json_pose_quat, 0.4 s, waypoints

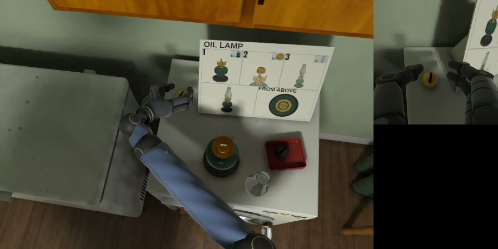R 1003 4 80, 82 -29 -50, -21 -95 21, 56, tips 0 -40 177, 15 39 178, -15 39 178. Camera 541 -243 1113, 31 16 -94, 31 -95 -6
{"arm": {"position": [1.003, 0.004, 0.080], "rotation": [0.145, 0.865, -0.040, 0.478], "gripper": 0.056, "thumb": [0.000, -0.040, 0.177], "index": [0.015, 0.039, 0.178], "middle": [-0.015, 0.039, 0.178]}}

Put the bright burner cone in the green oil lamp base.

{"arm": {"position": [1.011, 0.007, 0.050], "rotation": [0.151, 0.863, -0.059, 0.478], "index": [0.015, 0.038, 0.178], "middle": [-0.015, 0.038, 0.178]}}
